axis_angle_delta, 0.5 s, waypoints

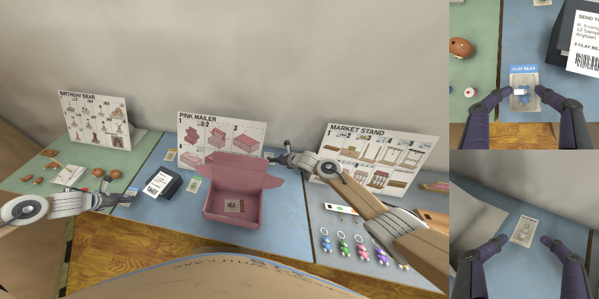R 566 -248 74, 66 18 -73, 26 -97 -1, 56, tips 0 -37 146, 0 36 147. L 342 440 60, 47 -7 -88, -15 -99 0, 37, tips 0 26 146, 0 -28 147. Base. Camera 92 4 692, 64 2 -77, 3 -100 0

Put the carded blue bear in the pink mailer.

right position: 0.0 0.0 0.0; gripper: 5.6; thumb: 0.0 0.0 0.0; index: 0.0 0.0 0.0
left position: -1.3 -1.1 4.7; rotation: 0.25 -0.69 -0.67 10.7; gripper: 2.2; thumb: 0.0 -0.7 -0.2; index: 0.0 1.4 -0.4
